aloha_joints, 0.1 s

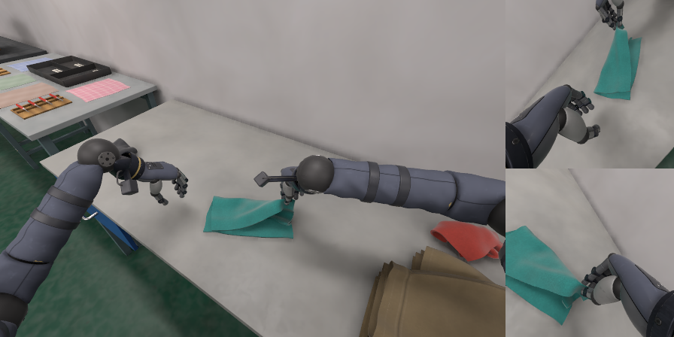R joints 79 38 -90 112 43 -76 76, 546 -97 907, 2 0 -100, 100 7 2, 2, tips 16 35 125, 23 51 126, 3 51 127, -12 47 121, -28 49 109. L joints 35 40 -21 102 66 -83 -20, 546 228 908, 0 0 -100, -64 77 0, 32, tips 15 -23 124, 21 -70 125, 4 -71 125, -12 -71 122, -28 -73 109. Torso joints 670. Base. Head 0 42. Camera 134 0 1388, 74 0 -67, 0 -100 0
[0.611, 0.695, -0.369, 1.776, 1.145, -1.450, -0.355, 0.34, 0.015, -0.023, 0.124, 0.021, -0.070, 0.125, 0.004, -0.071, 0.125, -0.012, -0.071, 0.122, -0.028, -0.073, 0.109, 1.381, 0.667, -1.569, 1.963, 0.745, -1.320, 1.328, 0.02, 0.016, 0.035, 0.125, 0.023, 0.051, 0.126, 0.003, 0.051, 0.127, -0.012, 0.047, 0.121, -0.028, 0.049, 0.109, 0.670, 0.000, 0.000, 0.000, -0.001, 0.731]

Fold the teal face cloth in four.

[0.612, 0.695, -0.369, 1.776, 1.145, -1.450, -0.355, 0.34, 0.015, -0.023, 0.124, 0.021, -0.071, 0.125, 0.004, -0.071, 0.126, -0.012, -0.071, 0.121, -0.028, -0.073, 0.109, 1.382, 0.665, -1.567, 1.957, 0.746, -1.318, 1.324, 0.00, 0.017, 0.054, 0.119, 0.020, 0.040, 0.122, 0.004, 0.044, 0.123, -0.012, 0.047, 0.121, -0.028, 0.050, 0.109, 0.670, 0.000, 0.000, 0.000, -0.001, 0.732]
